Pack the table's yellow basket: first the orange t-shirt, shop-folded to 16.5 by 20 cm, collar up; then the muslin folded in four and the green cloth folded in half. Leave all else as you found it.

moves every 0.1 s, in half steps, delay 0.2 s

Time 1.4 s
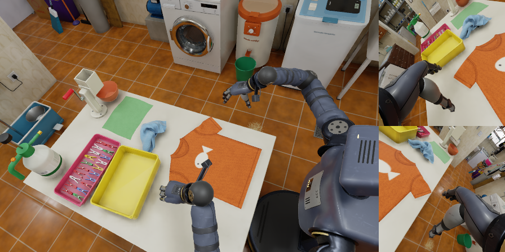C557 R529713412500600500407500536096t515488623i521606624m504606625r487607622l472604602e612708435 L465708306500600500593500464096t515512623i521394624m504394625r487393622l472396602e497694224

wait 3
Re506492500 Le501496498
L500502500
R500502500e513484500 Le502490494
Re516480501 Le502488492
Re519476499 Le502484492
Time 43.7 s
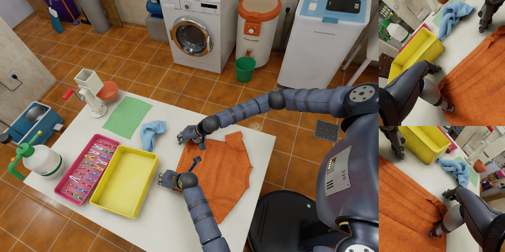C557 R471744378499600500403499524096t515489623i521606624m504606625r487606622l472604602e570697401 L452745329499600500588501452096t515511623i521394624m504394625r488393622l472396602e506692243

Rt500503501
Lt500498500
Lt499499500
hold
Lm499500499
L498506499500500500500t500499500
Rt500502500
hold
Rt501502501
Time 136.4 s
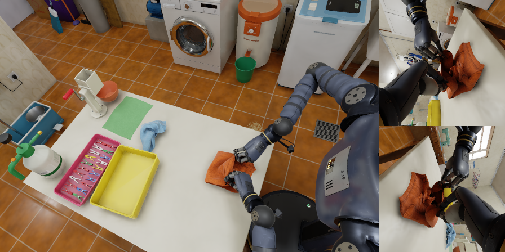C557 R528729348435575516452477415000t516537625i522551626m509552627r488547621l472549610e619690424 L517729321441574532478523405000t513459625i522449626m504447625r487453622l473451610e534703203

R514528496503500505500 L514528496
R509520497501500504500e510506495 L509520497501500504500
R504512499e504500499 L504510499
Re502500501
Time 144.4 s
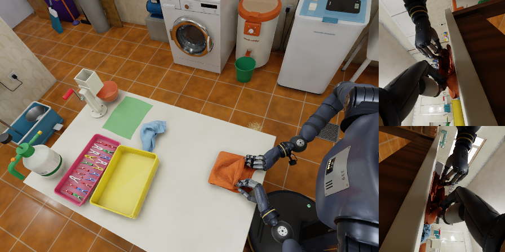C557 R536737348410534526464473411007t515536623i521558626m504559625r487559622l471562610e645702409 L524737318416534542466527410006t514462624i521443626m504439625r487441622l471436610e574715199

Rt500496501i500504500m500505501r500505500l501503499 Lt500505500i500494500m500498500r500495500
Lt499500500i500499500
Ri500499500 Lm500501500
Lt500499500
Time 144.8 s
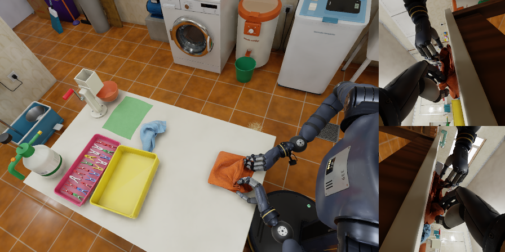C557 R536737348410534526464473411026t515526624i521568625m504567625r487567622l472569609e645702409 L524737318416534542466527410027t515474624i521433625m504432625r487433622l473431609e574715199

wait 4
R502500499 L502500499
R509500497 L509500497
R518498495 L517496491
R527492494499500498500 L525492487498500499500
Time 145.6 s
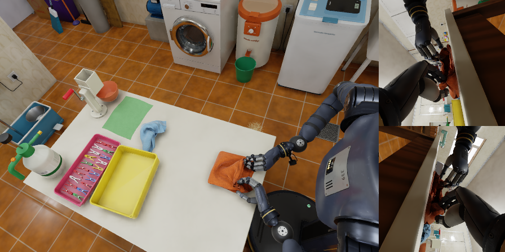C557 R537737348410534526464473411025t515526625i521567625m504567625r487567621l473569609e645702409 L525737318416534542466527410025t515473624i521433625m504433625r487433622l473431609e575715199

R527480500497500495500 L522480484497500495500
R520466510495500488500 L508464481496500486500
R509456519493500481500 L492456479493500481500
R498456527492500479500 L480458477492500479500
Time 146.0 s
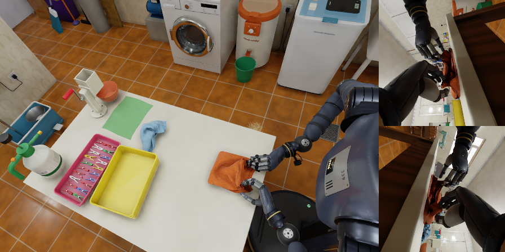C557 R542734347411537526463473411025t515526625i521567625m504567625r487567621l473569609e648697412 L529734315417537542467527410025t515473624i521433625m504433625r487433622l473431609e571711194

R490460533492500479500 L473462479492500479500
R483466537493500481500 L465468483491500481500
R478472539493500481500 L458472487491500481500
R471480539490500476500 L453478490492500477500
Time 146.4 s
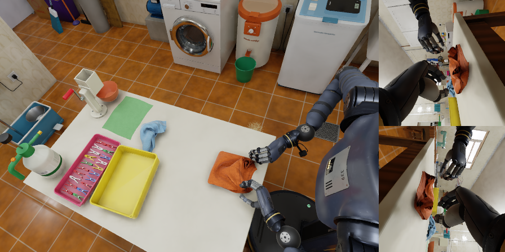C557 R542726353418552523459474412025t515526625i521567625m504567625r487567621l473569609e642685423 L525726310424551539471526408025t515473624i521433625m504433625r487433622l473431609e552701189

R468484538489500474500 L450484493491500474500
R466486536489500474500 L449486495490500472500
R467488534490500472500 L451488496490500472500
R467490534490500472500 L454490499490500472500
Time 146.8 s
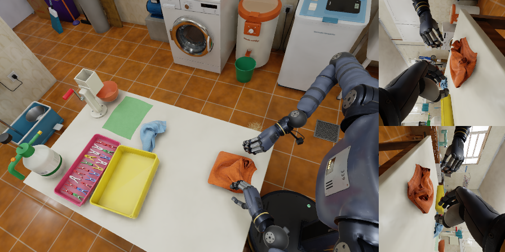C557 R536722362428566519455476414025t515526625i521567625m504567625r487567621l473569609e634674430 L515722308434566535475524406025t515473624i521433625m504433625r487433622l473431609e536691189

R468492530489500474500 L458492500490500472500
R470494524489500476500 L461494503491500474500
R474494517492500479500 L468496503494500479500
R482496511494500484500 L479498502494500486500
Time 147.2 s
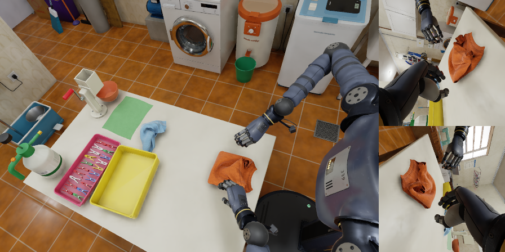C557 R529721368442580514451479416025t515526625i521567625m504567625r487567621l473569609e626667433 L506721308448581529480521404025t515473624i521433625m504433625r487433622l473431609e526682192

R489498507495500490500 L487498500497500491500
hold
hold
hold
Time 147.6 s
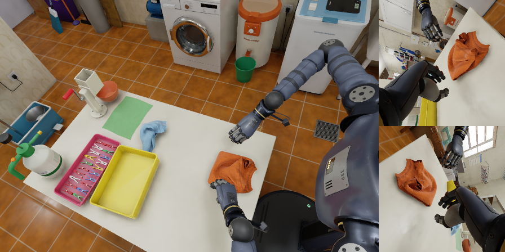C557 R526720371451586510449480416025t515526625i521567625m504567625r487567621l473569609e623665434 L501720308456586526482520404025t515473624i521433625m504433625r487433622l473431609e523679193

hold
Lt503499500i500497501
Lt524489498i501481501m500488503r500496501l499499500
R500500500 Lt545469487i503454493m500463504r499478503l497492500
Lt548451471i505437479m500433491r497448495l492472495
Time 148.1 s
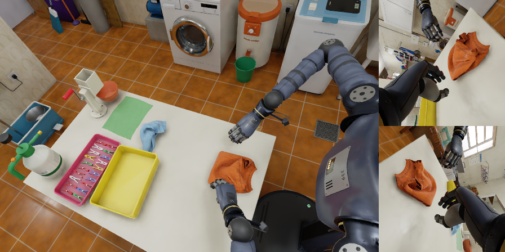C557 R526720371451586510449480416025t515526625i521567625m504567625r487567621l473569609e623665434 L502720308456586526482520404026t517473624i521431626m504433625r487433622l473431609e523679193

Lt525442458i504449476m500436481r496437482l490459486
Lt498449460i503471480m501452473r496447473l491459478
Lt487469475i501487488l496476484
Li501493493m500489490r499489490
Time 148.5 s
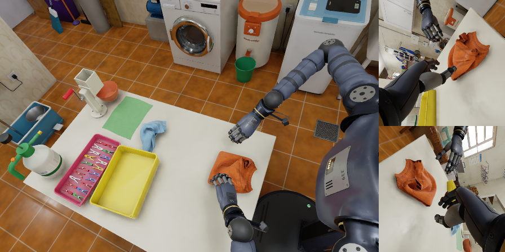C557 R526720371451586510449480416025t515526625i521567625m504567625r487567621l473569609e623665434 L502720308456586526482520404039t570418591i526366606m504363616r484374614l464397602e523679193

Lt493496499r500496496l499495494
Rt503502500i500503501 Lm500499499l499496496
Rt525513498i501519501m500512503r500504501
Rt545532486i503548493m499539503r499523503l497509500
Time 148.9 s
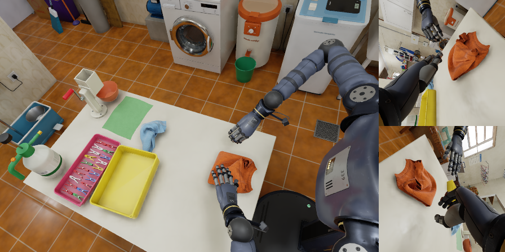C557 R526720371451586510449480416025t515526625i521567625m504567625r487567621l473569609e623665434 L502720308456586526482520404030t557396574i527357597m504346602r482356598l461379587e523679193

Rt547549470i504561481m500569489r497553495l493521497 Lt501500500
Rt524558458i504554473m500566479r496565480l490540487
Rt498549461i503528481l491538482 Ll500500499
Rt487529477i501511490m501515489l495528482 Lt499500500
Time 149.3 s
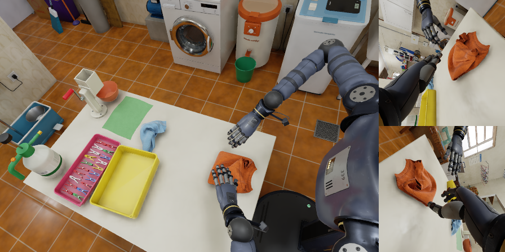C557 R526720371451586510449480416042t566564606i524621615m504621625r485605623l468584608e623665434 L502720308456586526482520404030t556396574i527357597m504347602r482355597l460377585e523679193

Rt490512491i501506494m501510491r499510491 Ll500500499
Rt494504498r499507493l499508492 Lt499500500
R502502499l499504496 L498502501501500498500l500500501
R509504497497498497500m500502497l499503497 L493504502501502496500
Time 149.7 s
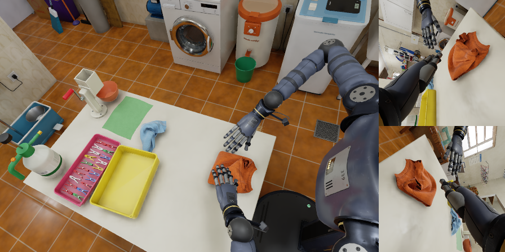C557 R526720371451586510449480416029t559602575i527643598m505651605r483642601l461619589e623665434 L502720308456586526482520404030t556396574i527357597m504347602r482355597l460377585e523679193

R516508494493496496500m500502497 L488508505502506492500
R524512490490492493500t500501499 L485512508504508487500
R532516485486488490500m500501498 L480518511503510484500
R535520481483488488500 L474520515504512480500
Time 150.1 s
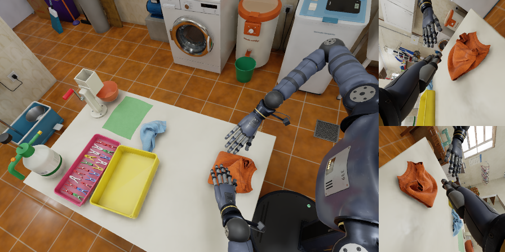C557 R529722370452588506450478416030t556603575i527644597m505653603r482645598l460623585e624664434 L500722309461588528480522404030t555396574i527357597m505347602r482355597l460377585e521678194

R534524479481488488500t501500500 L474522517506514479500
R528526475481486488500 L477524520507514477500
R523526473481484488500t499500500 L483526522507514477500
R514528473481484486500t497501500 L489526524507516477500
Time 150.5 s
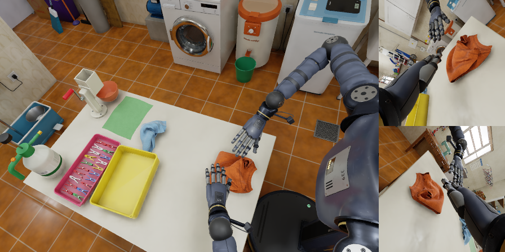C557 R536726365460591490456471415028t557604574i527644597m505651605r482645598l460623585e625663434 L495726312477591534475529407030t555396574i527357597m505347602r482355597l460377586e516677199

R507526471481486488500t496501500 L496524528507516477500
R500524466479486487500t496501500 L500524534507516477500
R495522461479486487500t501499500 L505522539506514479500
R490520457483486488500t502499500e457538489 L508522542506512481500e488530553
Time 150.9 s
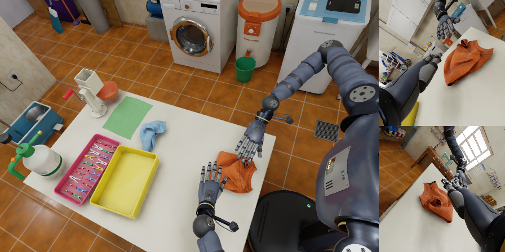C557 R539732358470592473462463415027t554605574i527644597m505651606r482645598l460623585e620670433 L494732318497592540470538412030t555396574i527357597m505347602r482355597l460377586e514685208

R488522457486488492500e456536487 L510522543505510483500
R486524456488492492500e458536485 L512524543504508487500
R486526456492494493500 L514526544503506490500
R486524456 L516524543
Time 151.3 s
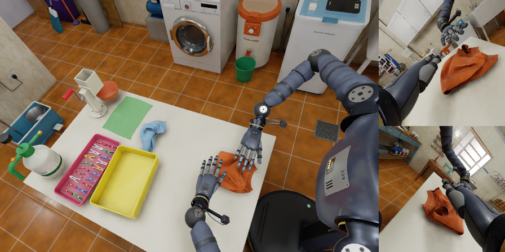C557 R537737348481589459467455417028t555604574i527644597m505651606r482645598l460623585e611678430 L497737328514589544469546417030t555396574i527357597m505347602r482355597l460377586e512691219

R486524456 L517526541
R486528458 L518528539
R488534465 L515532532
R494542479 L511542520
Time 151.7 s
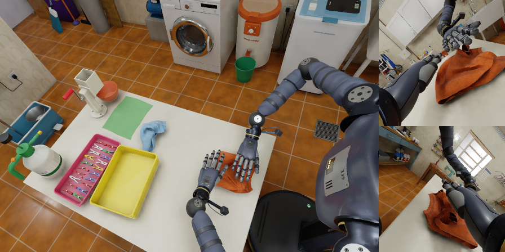C557 R534742339484589457468454417028t555604574i527644597m505651606r482645598l460623585e604684426 L500743337517588544468547418030t555396574i527357597m505347602r482355597l460377586e512696227

R499546489e494526484 L507548511
R502544494 L506544506
R503536497 L504534501
R502526499 L501526498
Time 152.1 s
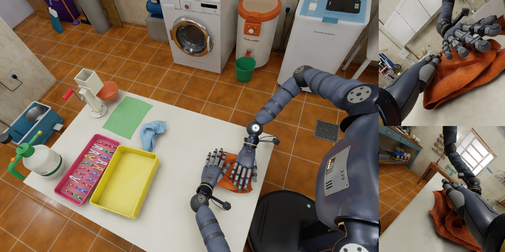C557 R533752335483589457468454417028t555604574i527644597m505651606r482645598l460623585e601690423 L502752341517588544468547418030t555396574i527357597m505347602r482355597l460377586e515701232

R502516499 L500516500e498502506
L500508500
hold
hold
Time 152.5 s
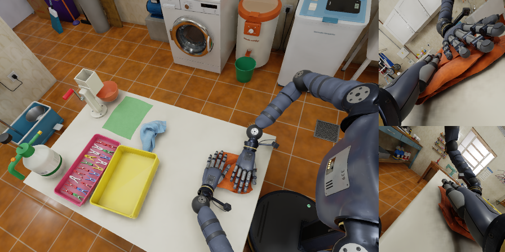C557 R533757334483589457468454417028t555604574i527644597m505651606r482645598l460623585e602693421 L503757341517588544468547418030t555396574i527357597m505347602r482355597l460377586e515702233

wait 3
R500502500 L500502500
R500504500 L500506500
R500506500 L502508501t501500500
R500506500 L502508501
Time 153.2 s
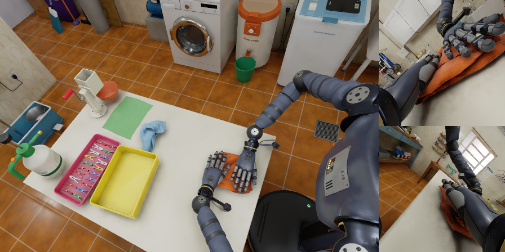C557 R533757334483589457468454417028t555604574i527644597m505651606r482645598l460623585e602693421 L502757341517588544468547418030t555396574i527357597m505347602r482355597l460377586e516703233

R500504500 L500508500
R500504500 L500508500
R500506500 L500508500
Lt499500500
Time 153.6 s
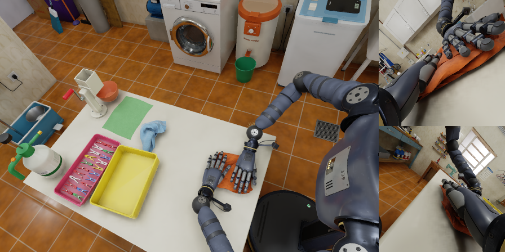C557 R533758334483589457468454417028t555604574i527644597m505651605r482645598l460623585e602694421 L503759341517588544468547418030t556396574i527357597m505346602r482355597l460377586e516704234

R500504500 L500506500
R500504500m500504495 L498508499
R500506500m500504494 L498508499
Rm500504494l501500501 L500508500t501501501
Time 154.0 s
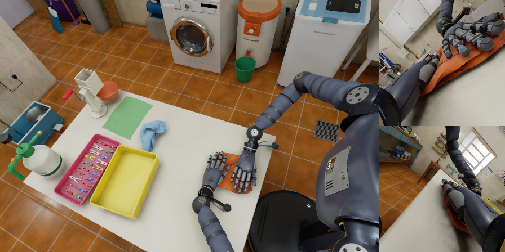C557 R533759334483589457468453417028t555604574i527644597m505651605r482645598l460623585e603695420 L503759341517588544469547418029t555396574i527357597m505346602r482355597l460377586e516704234

R500504500m500503495
R500506500m499503494 L501508498
Ri500500499m499503494l501500500 Lm500501501
Ri500500499m500504493l500500499 Li499500500
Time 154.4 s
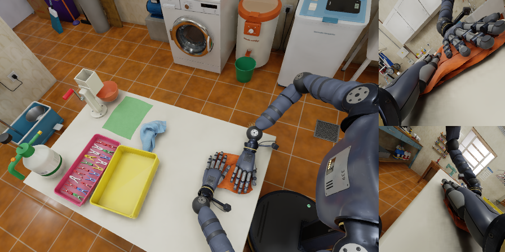C557 R533759334483588457468453417029t555604574i527644597m505653603r482645597l460624585e603695420 L503760341517588544469547418029t555396574i527356597m505346601r482355597l460377586e517704234

Ri500500499m500505491
Ri500500499m500506489
Ri500500498m500504493l500500499 Lt501501502i500501501
Rt501500500i500500497m500500499
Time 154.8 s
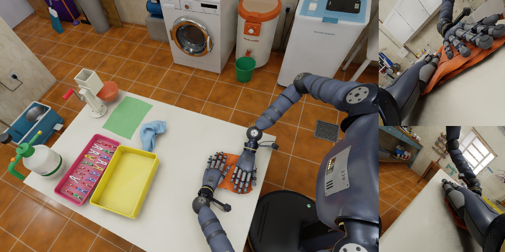C557 R533760334483588457468453417030t555604574i527642599m504656599r482645597l460623586e603695420 L503760341517588544469547418029t555396574i526356596m504347602r482355597l460377586e517704234

Rm500498502l500501497 Lt500501502
Ri500503493l500502496 L498508499
Ri500502497l500502496
Ri500502500m501501498l499503494 Lt500501501
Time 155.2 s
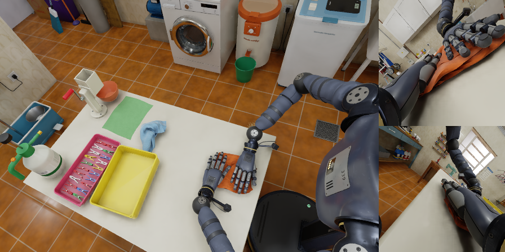C557 R533760334483588457468453417029t556604574i527642597m504654602r482645597l460622587e603695420 L503760341517588544469547418029t555396575i526357597m504347602r482355597l460377586e517704234

Ri500501501l499504493 Li501500501m499500501
Rt500500501i500499502m501502497l499504493
Rm500502496l499504492 Lt501501501
Rm500502496l499504492 Lm500500499
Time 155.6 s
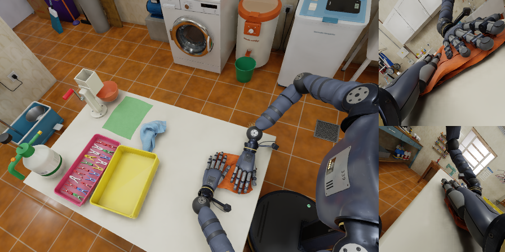C557 R533760334483588457468453417030t556604574i527645595m504652604r482645597l460624583e603695420 L503760341517588544469547418030t554396574i527356596m504346602r482355597l460377586e517704235

Rm500502495l499504492 Lt500501501i500501500m500499498
Rl500503493
Rt499500500m500504492l500499500 Lt499501501i500500499m500499498
Rm500501499l501497504 Lt499500501i500501499m500499497
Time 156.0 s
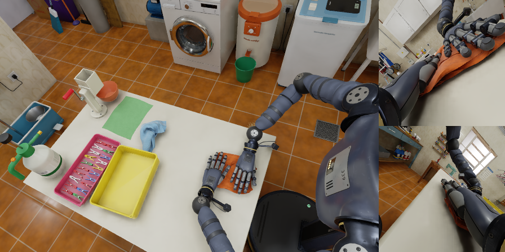C557 R534760334483589457468454417030t556604575i527643596m504654602r482645597l459628578e603695420 L503760341517588544469547418029t554396574i527357598m504347603r482355597l460377586e517704235

Rm500498504l501497505 Lt498500501i500500499
Rt500500499 Lt497499501i500500498m501499496
Rm500498503 Lt498500501
Rl500499500 Li500498495m501497494
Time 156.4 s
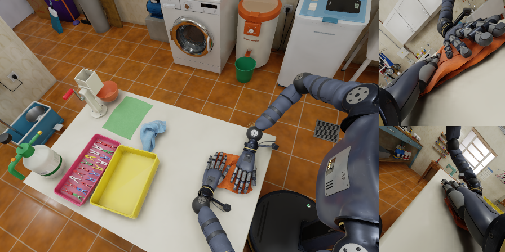C557 R533760334483589457468454417030t555604575i527643596m504654600r482645597l460624584e603695420 L503760341517588544469548418028t552396574i527359600m504347603r482355597l460377586e517704235

Li500497494m500499499
Rl500498501 Li500499497m500500502
Rt499501500l500498502 Li500501502
Rt498501500l500498503 Lm500502503
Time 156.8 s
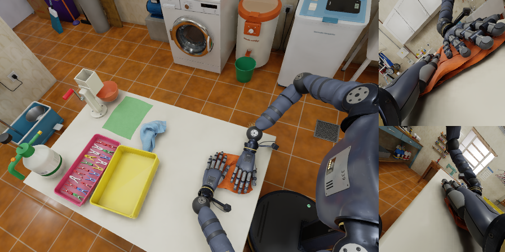C557 R533760334483589457468454417029t555604574i527643596m504653602r482645597l460624583e603695420 L503760341517588544469547418030t551395574i527356594m505345598r482355597l460377586e517704235

Rl500498503 Li500501503
R498502499t497501500 Li500502503
Li500501502
Lt499500500i500500501
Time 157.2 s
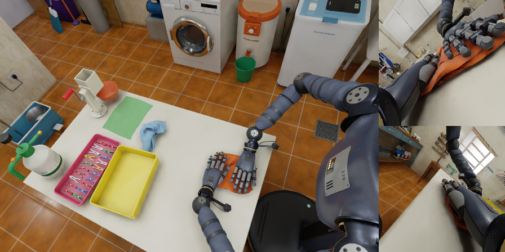C557 R533760334483589457468454417028t553605574i527643596m504653602r482645597l460622586e603695420 L503760341517588544469547418028t551395574i527357596m505347602r482355597l460377586e517704235

Li500499500m499500500
Rl500499500
Lt500501501
hold
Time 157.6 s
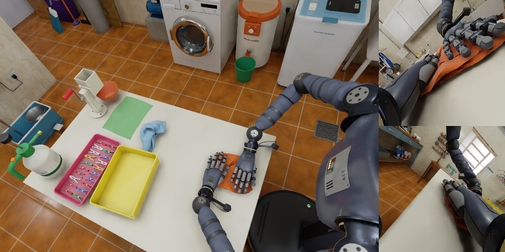C557 R533760334483589457468453417028t551605574i527643596m504653602r482645597l460622586e603695420 L503760341517588544469547418029t551395574i527356596m504346602r482355597l460377586e517704235

Rl501499501
Rl501500501
R500492500 L500500500
R500482500 L501488498
R500466500t502499500 L499470498
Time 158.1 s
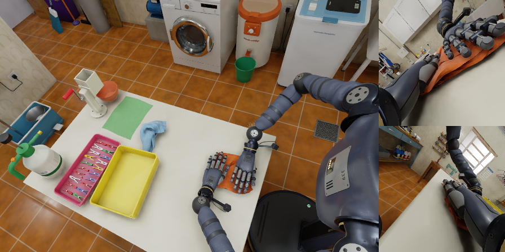C557 R533759334483589457468454417028t551605574i527643596m504653602r482645597l461622585e603695420 L503760341517588544469547418029t551395574i527356597m504346602r482355597l460377586e516704234

R499452502t504499500 L499454498500500500500
R502440507l499501499 L497440495t502500500
R506434514e506454527 L494434486t504500500e479464473
R508436528500502500500e517450528 L486436477t504500500
